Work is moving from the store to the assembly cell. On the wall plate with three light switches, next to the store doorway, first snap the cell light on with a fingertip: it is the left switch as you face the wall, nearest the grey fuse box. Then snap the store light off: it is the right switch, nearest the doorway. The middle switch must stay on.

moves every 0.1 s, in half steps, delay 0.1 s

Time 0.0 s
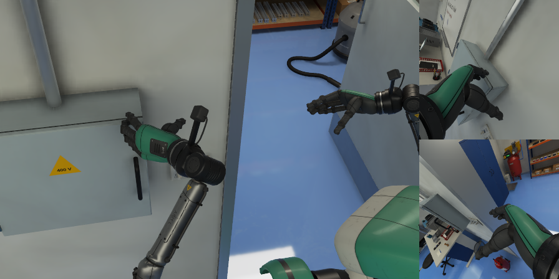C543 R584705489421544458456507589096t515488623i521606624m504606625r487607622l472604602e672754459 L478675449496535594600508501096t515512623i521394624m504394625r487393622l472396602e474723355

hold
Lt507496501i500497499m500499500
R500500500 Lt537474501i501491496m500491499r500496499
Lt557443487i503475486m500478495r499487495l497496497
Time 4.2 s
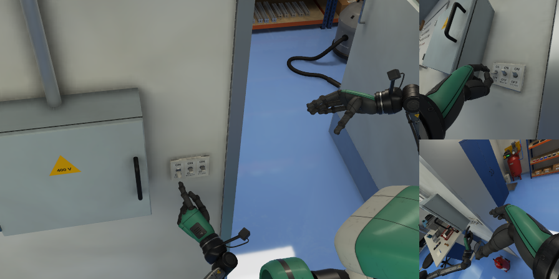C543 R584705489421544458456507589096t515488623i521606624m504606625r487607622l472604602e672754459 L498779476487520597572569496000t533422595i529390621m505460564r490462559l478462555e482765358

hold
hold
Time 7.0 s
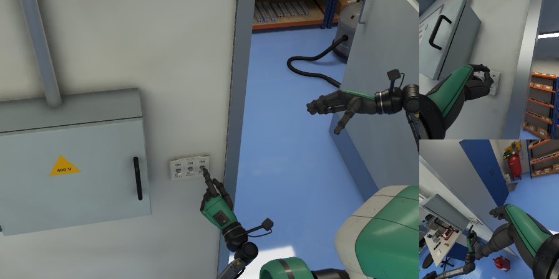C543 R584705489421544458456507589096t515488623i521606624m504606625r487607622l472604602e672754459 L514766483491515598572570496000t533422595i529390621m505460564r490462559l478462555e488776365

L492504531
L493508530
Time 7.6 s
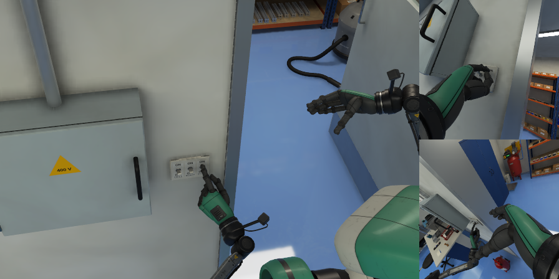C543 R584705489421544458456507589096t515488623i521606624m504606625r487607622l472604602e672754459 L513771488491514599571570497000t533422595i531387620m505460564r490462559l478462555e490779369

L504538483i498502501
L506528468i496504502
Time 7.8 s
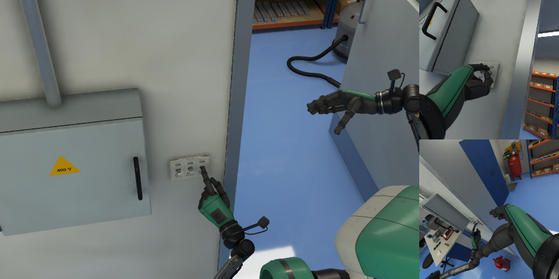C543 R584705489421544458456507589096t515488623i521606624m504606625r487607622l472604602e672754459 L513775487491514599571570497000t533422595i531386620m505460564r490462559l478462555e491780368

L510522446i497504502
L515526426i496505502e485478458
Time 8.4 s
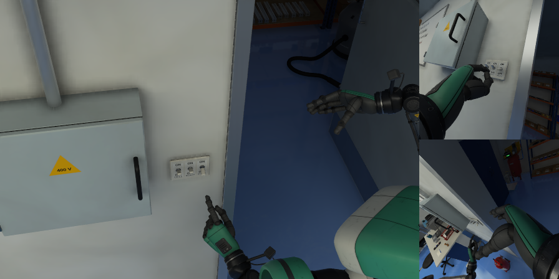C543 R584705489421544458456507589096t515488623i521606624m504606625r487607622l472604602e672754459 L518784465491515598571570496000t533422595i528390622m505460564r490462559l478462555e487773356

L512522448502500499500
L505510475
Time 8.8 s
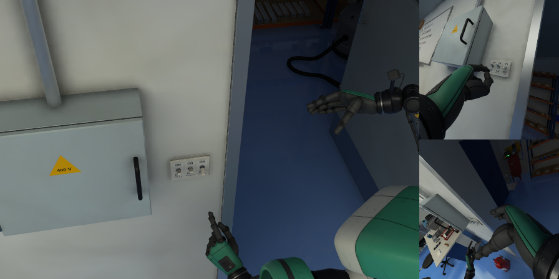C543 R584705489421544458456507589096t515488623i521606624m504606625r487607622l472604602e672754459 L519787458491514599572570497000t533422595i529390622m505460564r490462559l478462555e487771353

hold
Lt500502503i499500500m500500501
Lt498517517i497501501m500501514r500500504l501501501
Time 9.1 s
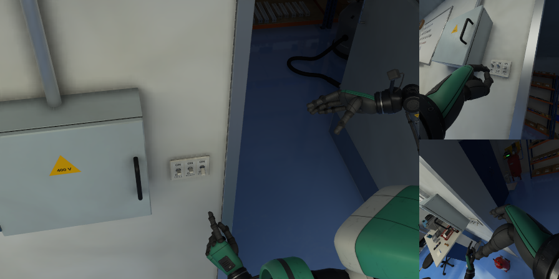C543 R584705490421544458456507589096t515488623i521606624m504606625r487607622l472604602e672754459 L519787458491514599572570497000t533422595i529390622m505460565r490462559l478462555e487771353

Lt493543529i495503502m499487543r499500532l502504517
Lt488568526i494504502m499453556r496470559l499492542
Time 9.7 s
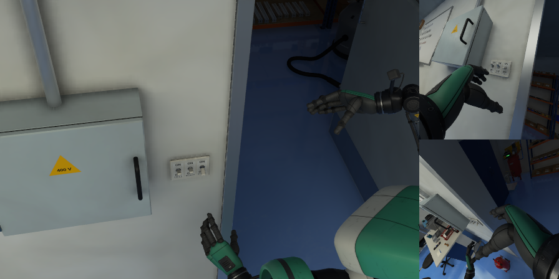C543 R584705489421544458456507589096t515488623i521606624m504606625r487607622l472604602e672754459 L519787458491514599572570497094t516507625i522394624m504402625r487398623l472404606e487771353

Ll500494498
Ll500497498
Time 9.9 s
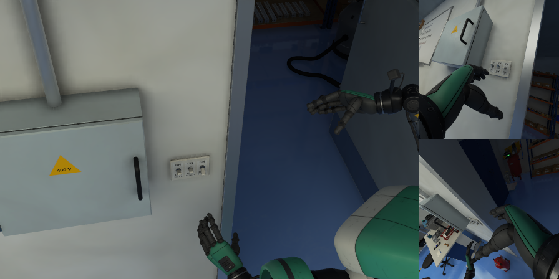C543 R584705489421544458456507589096t515488623i521606624m504606625r487607622l472604602e672754459 L519787458491514599572570497096t515512623i522394624m504395626r488394621l472399604e487771353

Lr500499500l500496498
hold
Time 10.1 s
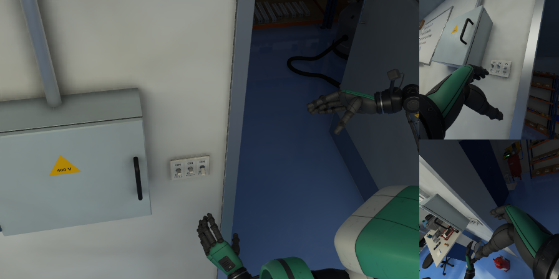C543 R584705489421544458456507589096t515488623i521606624m504606625r487607622l472604602e672754459 L519787458491514599572570497096t515512623i522394624m504394626r488393621l473399604e487771353

hold
hold
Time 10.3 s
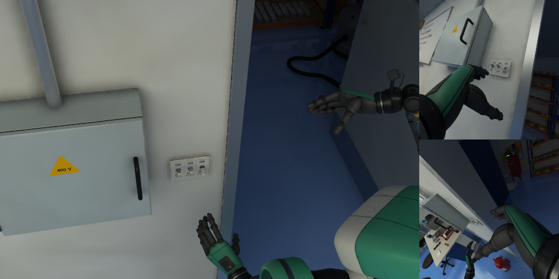C543 R584705489421544458456507589096t515488623i521606624m504606625r487607622l472604602e672754459 L519787458491514599572570497096t515512623i522394624m504394626r488393621l472396602e487771353

hold
hold
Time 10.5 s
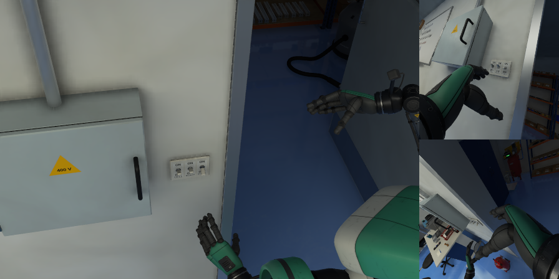C543 R584705489421544458456507589096t515488623i521606624m504606625r487607622l472604602e672754459 L519787458491514599572570497096t515512623i522394624m504394626r488393621l472395602e487771353

hold
hold
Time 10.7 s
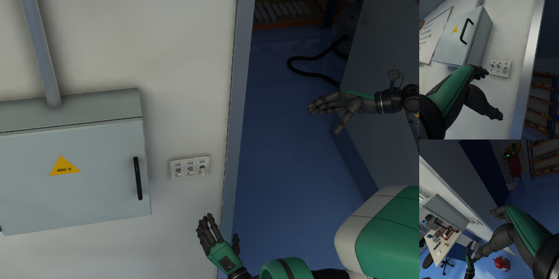C543 R584705489421544458456507589096t515488623i521606624m504606625r487607622l472604602e672754459 L519787458491514599572570497096t515512623i522394624m504394626r488393621l472395602e487771353

hold
hold
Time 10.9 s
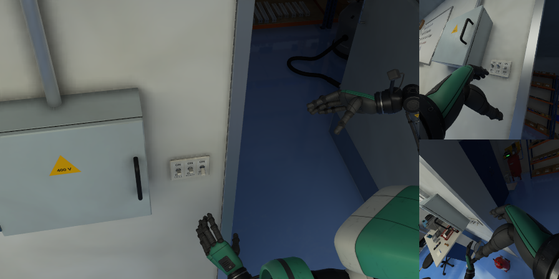C543 R584705489421544458456507589096t515488623i521606624m504606625r487607622l472604602e672754459 L519787458491514599572570497096t515512623i522394624m504394626r488393621l472395602e487771353

done
